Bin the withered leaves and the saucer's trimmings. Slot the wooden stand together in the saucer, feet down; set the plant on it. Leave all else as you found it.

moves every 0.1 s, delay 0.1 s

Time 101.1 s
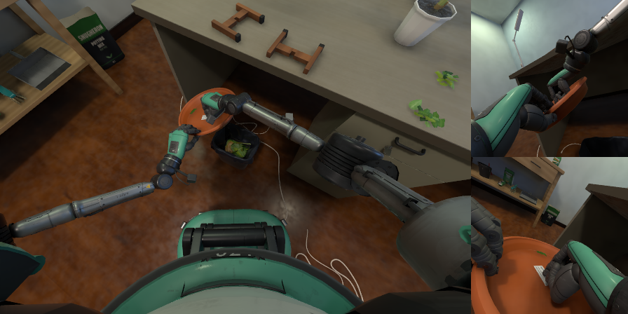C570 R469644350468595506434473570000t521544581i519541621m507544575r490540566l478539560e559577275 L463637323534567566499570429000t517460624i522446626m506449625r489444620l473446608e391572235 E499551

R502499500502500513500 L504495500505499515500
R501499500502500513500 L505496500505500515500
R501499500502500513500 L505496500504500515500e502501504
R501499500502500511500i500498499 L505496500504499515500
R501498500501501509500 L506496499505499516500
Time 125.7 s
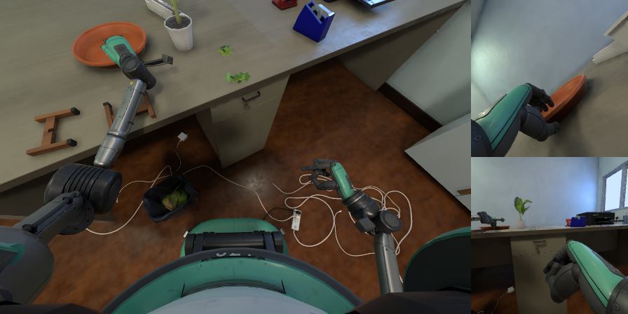C565 R557620292429557541509450586000t521544581i518547624m507544575r490540566l478539560e561583180 L400595392449569551541572443035t515479624i522429626m503429625r488426622l472428609e425581268 E499551

L500499499r500502500
hold
hold
hold
L505492495
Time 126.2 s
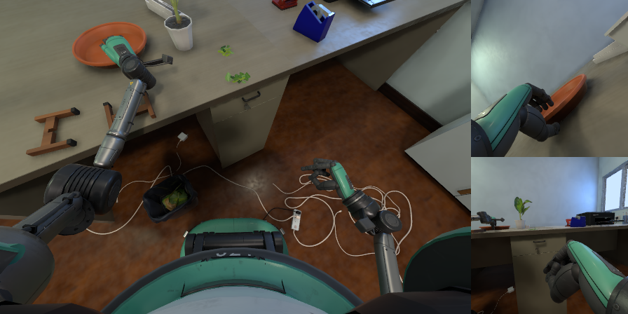C565 R557620292429557541509450586000t521544581i518547624m507544575r490540566l478539560e561583180 L400594391449569550541571443036t515479624i522428626m504428625r488427622l472425609e425581268 E499551

L511484489
L515477485
L517475483
L515478485
L511484489
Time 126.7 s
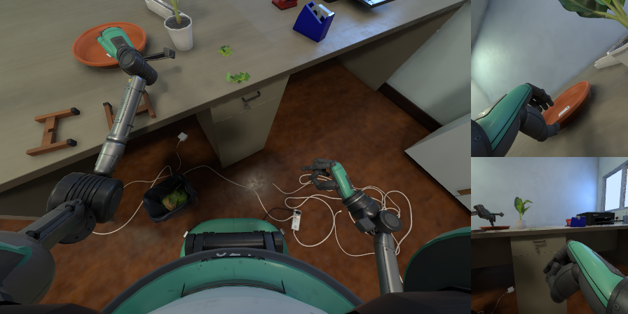C565 R557620292429557541509450586000t521544581i518547624m507544575r490540566l478539560e561583180 L407584384449569551541571443036t515479624i522428626m504428625r488427622l472425609e425585263 E499551

L506491494
hold
hold
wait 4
E508497
E532488
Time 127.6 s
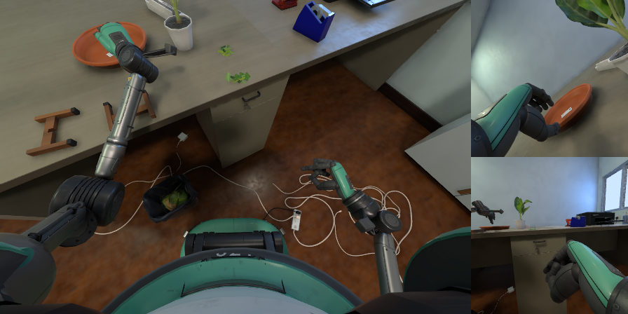C565 R557620292429557541509450586000t521544581i518547624m507544575r490540566l478539560e561583180 L409582383449569550541571443036t515479624i522428626m504428625r488427622l472425609e425585263 E499551

E565476
E597464
E615457
E615457
E596465
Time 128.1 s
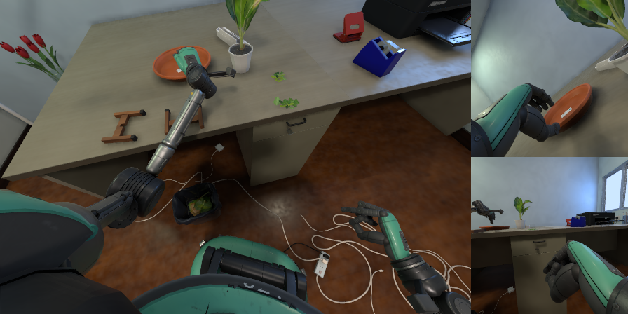C555 R577623263450557565542450576000t521544581i518547624m507544575r490540566l478539560e537586158 L474585404472569566516571432036t515479624i522428626m504428625r488427622l472425609e443588286 E522542

E563477
hold
hold
hold
hold
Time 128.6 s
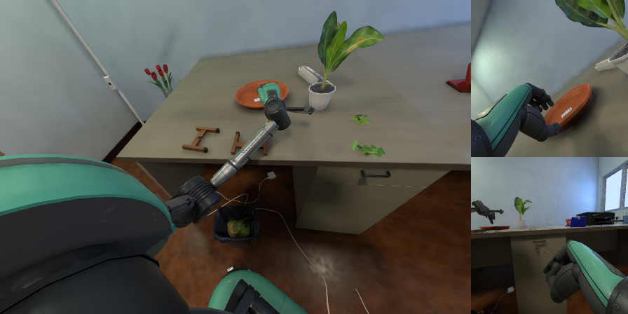C547 R583626240469557576561450562000t521544581i518547624m507544575r490540566l478539560e516589149 L522587403491569571497571430036t515479624i522428626m504428625r488427622l472425609e461591298 E538536

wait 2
Li499500500
Lt500502500i500496500m500498500r500501500
Lt500512502i501485502m501490502r500511495l501505499
Lt500524501i502474501m501479502r501527479l504520492
Lt500528498i502474498m502472500r502530459l507535472
Lt500520497i501483496m502477498r503519456l504528456
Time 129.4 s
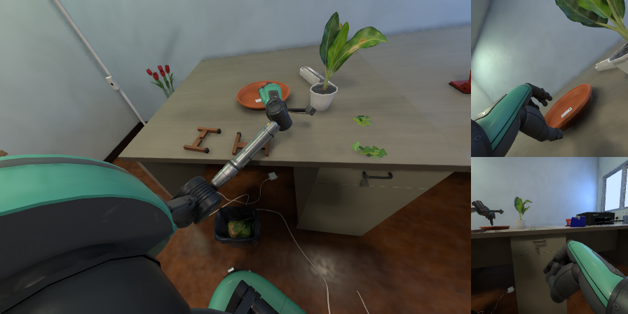C547 R583626239469557576561450562000t521544581i518547624m507544575r490540566l478539560e516589149 L523588403491569571497571430082t515502626i523402627m505407628r489455598l477449598e461591298 E538536

Ll502511464
Lt500504499r500500490l500500481
Lr500500495l500499494
L499499499499501499500t500498501i500501500m500502500r500499496
L494494492497502497500t500493501i501506500m500507500
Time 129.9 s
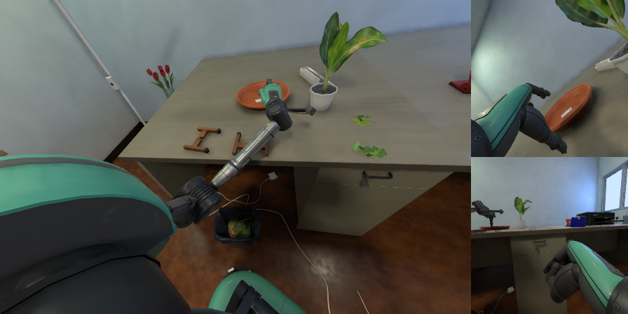C547 R583626239469557576561450562000t521544581i518547624m507544575r490540566l478539560e516589149 L523587403492570571497571430096t515512623i523399626m506394626r490461567l479461560e461591298 E538536

L487488483495503494500t500488501i501509500m500511500
L478482472490504492500t500487501i500508499m500511500e475508490
L471479463486506491500i500509499m500512499e470508489
L466479458483507493500i500510500m500512500e470506490
L464484457480507496500t500497498i500512500m500512500e474503492
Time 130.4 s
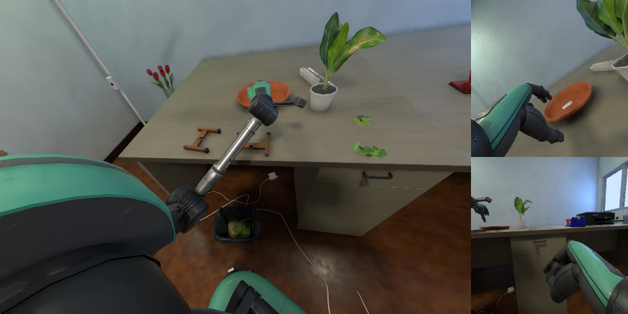C547 R583626239469557576561450562000t521544581i518547624m507544575r490540566l478539560e516589149 L511579387508582556499556417068t515496625i524414625m506413625r490460566l479461560e448595293 E538536

L462492458476507501500t500492499i500511500m500512500
L460501461473508505500t500490500i500505500m500505500
L460511465472509506500t500489500i500503500m500504500
L462517470472510504500i500505499m500504499r500500499l500500499
L473520479479507503500t500501500i500501500m500501500
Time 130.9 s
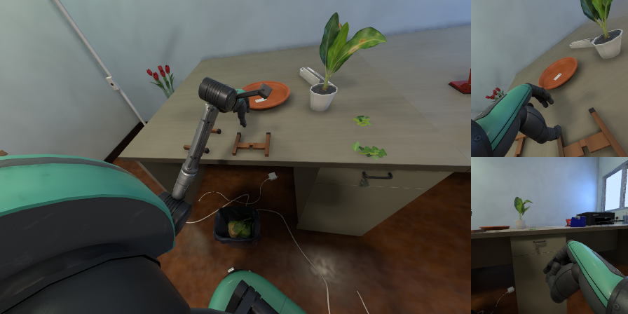C547 R583626239469557576561450562000t521544581i518547624m507544575r490540566l478539560e516589149 L491582365509599513483514403044t515484624i524425625m506424625r490460566l478461560e439595291 E538536

L486519489488504502500t500498500m500500501
L495513496t501488498i499504499m500505499r500500499l501500499
L498505499498500500500t500498500i500499500m500501500r500500501l501500500
Lt500501500i500499500m500499500l500500501
Ll500500501
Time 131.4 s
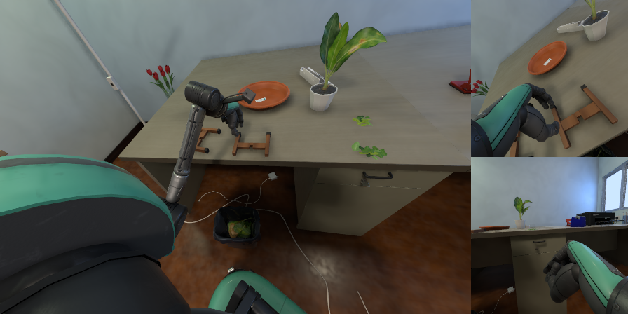C547 R583626239469557576561450562000t521544581i518547624m507544575r490540566l478539560e516589149 L488587362508600502479503402039t515480624i523426625m506426625r490460566l479461559e437596289 E538536

hold
hold
L500500500
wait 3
L503510496
L505521493499499500500
L506527492
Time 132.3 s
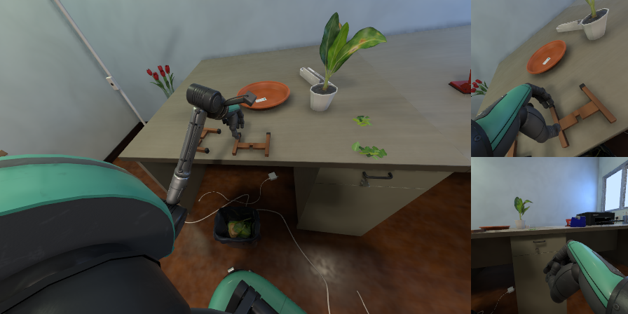C547 R583626239469557576561450562000t521544581i518547624m507544575r490540566l478539560e516589149 L489592360508600501480503402041t515481624i523425625m506425625r490460566l479461560e437597286 E538536

L505527493499499501500
L503524495
L502519498
L500511500
hold
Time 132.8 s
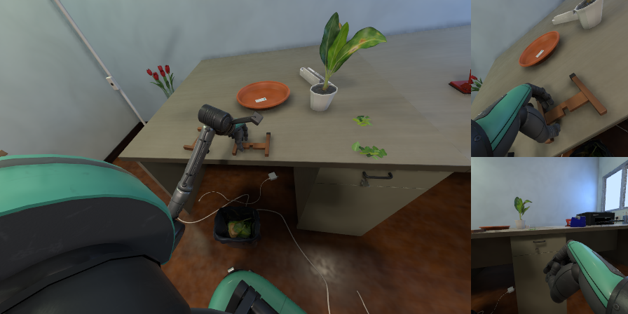C547 R583626239469557576561450562000t521544581i518547624m507544575r490540566l478539560e516589149 L490603358507600500481502402041t515481624i523425625m506425625r490460566l479461560e435600279 E538536

L500500500
hold
L500500500
L500501500
L500503500
L500505500
L500505499
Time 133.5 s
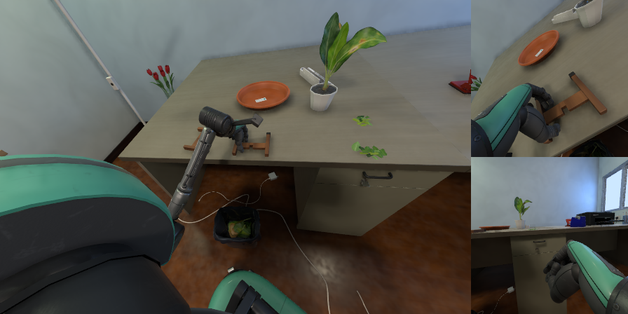C547 R583626239469557576561450562000t521544581i518547624m507544575r490540566l478539560e516589149 L490604358507600500481502402041t515481624i523425625m506425625r490460566l479461560e435600279 E538536

L500504499
L500500500
hold
Lt500502501
hold
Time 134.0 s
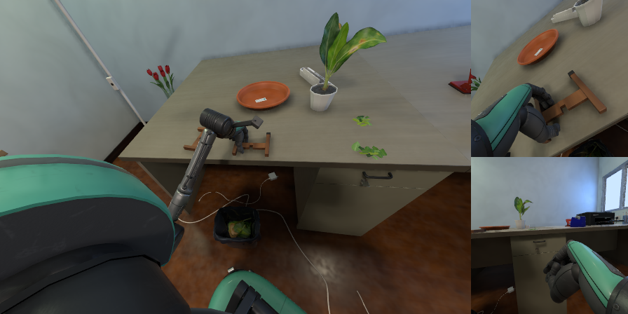C547 R583626239469557576561450562000t521544581i518547624m507544575r490540566l478539560e516589149 L490604358507600500481502402041t515481624i523425625m506425625r490460566l479461560e435600278 E538536

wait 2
Lt500498500i500502500m500502500
Lt500494500i500504500m500505500
Li500504500
Lt500494500i500504500m500505500
Lt500494499i500504500m500505500
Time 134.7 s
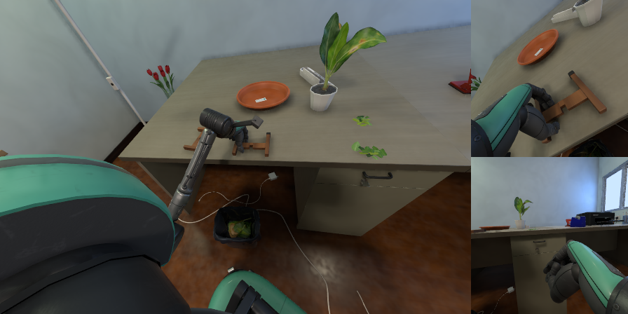C547 R583626239470557576561450562000t521544581i518547624m507544575r490540566l478539560e516589149 L490604358507600500481501402031t515477625i523430625m506430625r490460566l479461560e435600279 E538536

Lt500494499i500504500m500505500
Lt500495500i500504500m500505500
Li500504500m500505500
Lt500502500i500504500m500500499
Lt500495499i500502500m500503499
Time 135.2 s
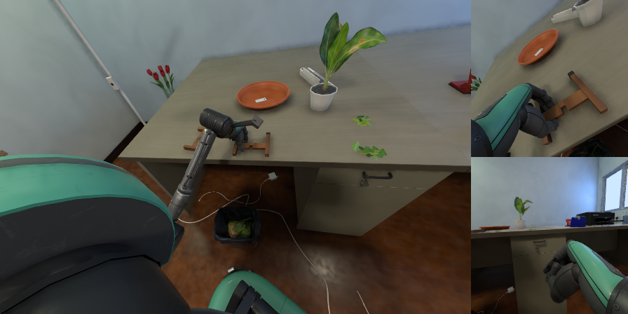C547 R583626239469557576561450562000t521544581i518547624m507544575r490540566l478539560e516589149 L490604358507600500481502402023t515473625i524435626m506435625r490460566l479461560e435600279 E538536

Lt501481494i499507497m500509496r500500498l500500498
Lt503468487i498513495m499515494r500500497
Lt504464484i498516494m499517492l501500497
Lr500500497
Lt504466485r500500497l501499497
Lr500500497
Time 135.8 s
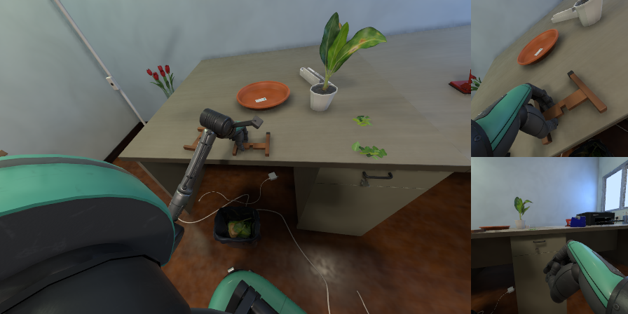C547 R583626239469557576561450562000t521544581i518547624m507544575r490540566l478539560e516589149 L490605358507600500481502402019t516470624i524436625m506436625r491460563l479461556e435600278 E538536

Lr500500497l500500498
L500498500r500500497l500500498
L500491500
L500482500r499499498l500499498
L499474500
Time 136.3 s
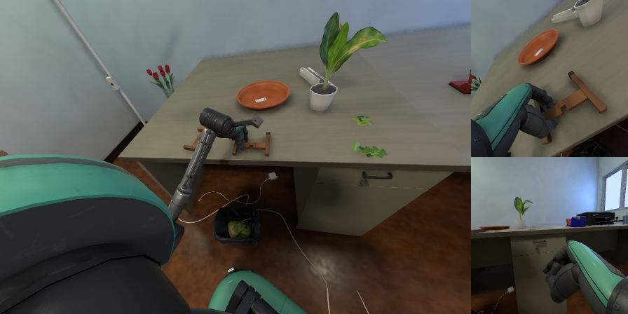C547 R583626239469557576561450562000t521544581i518547624m507544575r490540566l478539560e516589149 L490602358507600500481502402019t516470624i524436625m506436625r491460558l479460553e436599280 E538536

L499469499
L500471499i497517494r500499499l500499499
L500479500
L500489500
Lr500499499
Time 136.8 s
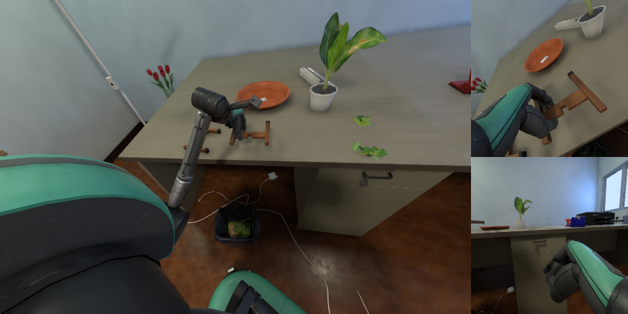C547 R583626239469557576561450562000t521544581i518547624m507544575r490540566l478539560e516589149 L490589358507600500481502402019t516470624i523435625m506436625r490459557l478458551e438597288 E538536

L500499500
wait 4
L500501500
hold
hold
hold
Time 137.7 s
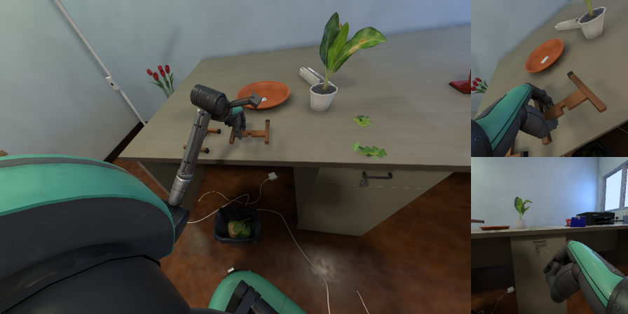C547 R583626239469557576561450562000t521544581i518547624m507544575r490540566l478539560e516589149 L490589358507600500481502402019t516470624i523435625m506436625r490458556l478458551e438597287 E538536

B502499500
B508497501
B516493503
B525489505
L502500501500500500500 B533485507
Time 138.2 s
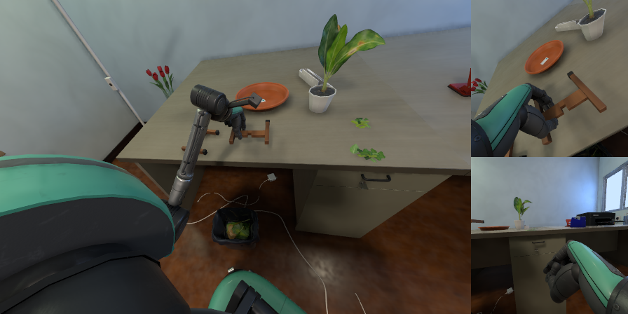C547 R584626240470557576561450562000t521544581i518547624m507544575r490540566l478539560e517589149 L490589358507600500481502402019t516470624i523435625m506436625r490458556l478458551e439597288 E538536

B538483507
Lt503467485i499517494r499499500 B540483508
B540483507
B537484507
B532486506
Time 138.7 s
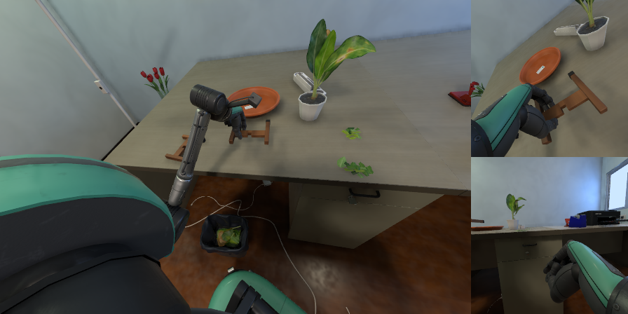C547 R583626239469557576561450562000t521544581i518547624m507544575r490540566l478539560e516589149 L490589358507600500481502402019t515470624i524436625m506436625r489457556l478458551e438597287 E538536

B525489505
B517493503
B508497502
L498499499
hold
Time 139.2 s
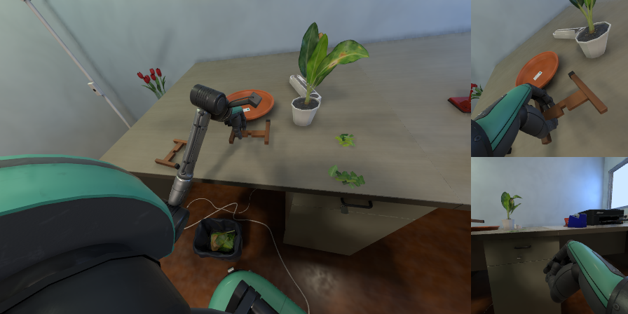C547 R583626239469557576561450562000t521544581i518547624m507544575r490540566l478539560e516589149 L490589358507600500481502402019t515470624i524436625m506436625r489457556l478458551e438597287 E538536

hold
hold
hold
hold
hold
L502493507505493495500
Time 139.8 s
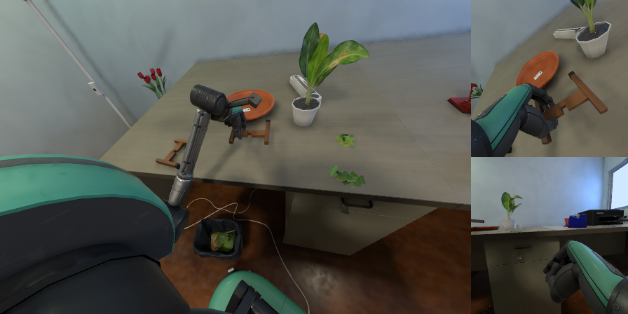C547 R583626239469557576561450562000t521544581i518547624m507544575r490540566l478539560e516589149 L490589358507600500481502402019t515470624i524436625m506436625r489457556l478458551e438597287 E538536

L504486516510485490500
L506479525514476485500
L508474532515470479500
L508473535513469473500
L507475536508471469500e534500502
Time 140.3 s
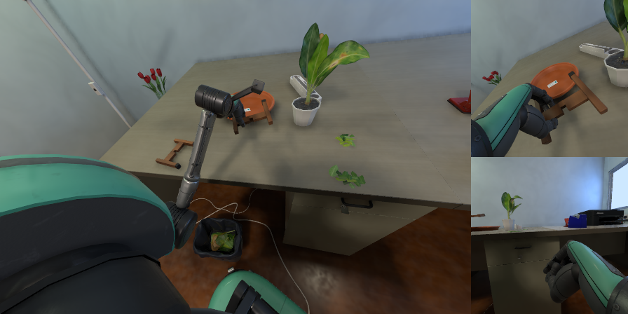C547 R583626239470557576561450562000t521544581i518547624m507544575r490540566l478539560e516589149 L494580371527593526521521405019t515470624i524436625m506436625r489457556l478458551e449599286 E538536

L506478535502474465500e526495511
L504481535497477462500e516491517
L503485534492481460500e510488522
L502486533487484460500e514485523
L500490532482487461500e515481526
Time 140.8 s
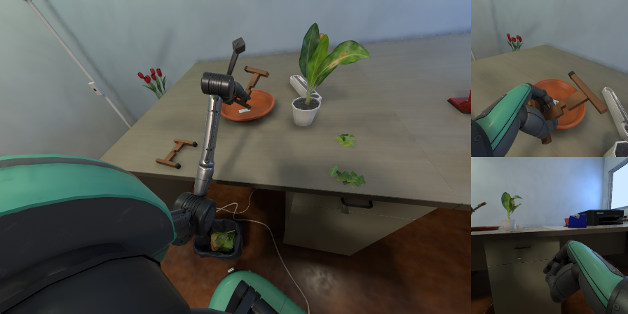C547 R583626239470557576561450562000t521544581i518547624m507544575r490540566l478539560e516589149 L498569390564563543564486424019t515470624i524436625m506436625r489457556l478458551e459594295 E538536

L500492532479489462500e519478526
L498496532475492464500
L498499531473495466500
L497502531470498468500
L496505530469500470500
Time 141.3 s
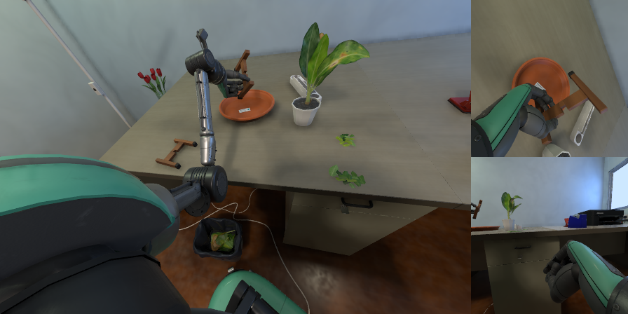C547 R583626239470557576561450562000t521544581i518547624m507544575r490540566l478539560e516589149 L499565407589528535542421456018t515470624i524436625m506436625r489457556l478458551e470578310 E538536

L495507526471502475500
L496510522475503479500
L496514517480502484500
L498521509488501491500
L499522503495500497500
